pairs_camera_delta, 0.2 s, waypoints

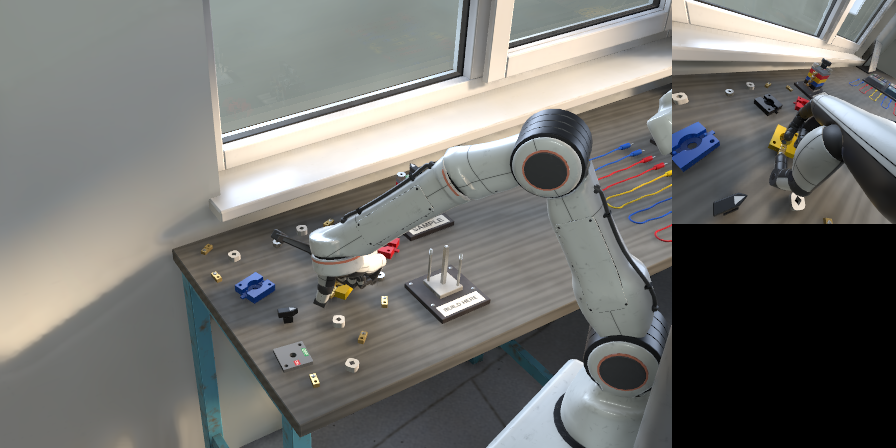R -9 131 1710, -20 68 71, 45 -58 68, 15, tips 25 40 154, 24 92 156, 9 61 105, -14 58 90, -31 56 82. Base. Camera 1128, 0 -81 -59

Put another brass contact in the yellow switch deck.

position x=+0 y=+0 z=+0 grip=+1 thumb thumb_x=+0 thumb_y=+0 thumb_z=+0 index index_x=+0 index_y=+1 index_z=+0 middle middle_x=+0 middle_y=+0 middle_z=+0 ring ring_x=+0 ring_y=+0 ring_z=+3 little little_x=+0 little_y=-1 little_z=+3
